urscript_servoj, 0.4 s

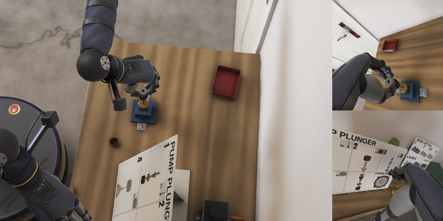R joints 97 14 -74 81 -119 93 -118, 623 -9 311, 0 0 -100, 100 0 0, 96, tips 15 -12 123, 21 106 124, 4 106 125, -13 107 122, -28 104 102. L joints 92 58 -95 113 57 -105 117, 516 340 149, 0 0 -100, -42 -91 0, 16, tips 15 -31 124, 24 -63 126, 6 -62 125, -10 -42 56, -22 -42 51. Torso joints 718. Base. Camera 927 -73 1360, -25 31 -92, 77 64 1
servoj([1.7006, 0.2513, -1.2910, 1.4139, -2.0847, 1.6175, -2.0624]) # right
rq_move(0) # right
set_thumb([0.015, -0.012, 0.123]) # right
set_index([0.021, 0.106, 0.124]) # right
set_middle([0.004, 0.106, 0.125]) # right
set_ring([-0.013, 0.107, 0.122]) # right
set_little([-0.028, 0.104, 0.102]) # right
servoj([1.6064, 1.0073, -1.6607, 1.9659, 0.9930, -1.8247, 2.0363]) # left
rq_move(211) # left
set_thumb([0.015, -0.031, 0.124]) # left
set_index([0.024, -0.063, 0.126]) # left
set_middle([0.006, -0.062, 0.125]) # left
set_ring([-0.010, -0.042, 0.056]) # left
set_little([-0.022, -0.042, 0.051]) # left
set_torso([0.718])
set_base([0.000, 0.000, 0.0000])

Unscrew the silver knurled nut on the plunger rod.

servoj([1.7000, 0.2527, -1.2908, 1.4136, -2.0844, 1.6162, -2.0636]) # right
servoj([1.5864, 1.2966, -1.6335, 2.0888, 0.9768, -1.2224, 1.1368]) # left
rq_move(193) # left
set_thumb([0.014, -0.029, 0.124]) # left
set_index([0.024, -0.066, 0.126]) # left
set_middle([0.006, -0.067, 0.125]) # left
set_ring([-0.011, -0.042, 0.056]) # left
set_little([-0.022, -0.041, 0.052]) # left
set_base([0.000, 0.000, -0.0002])
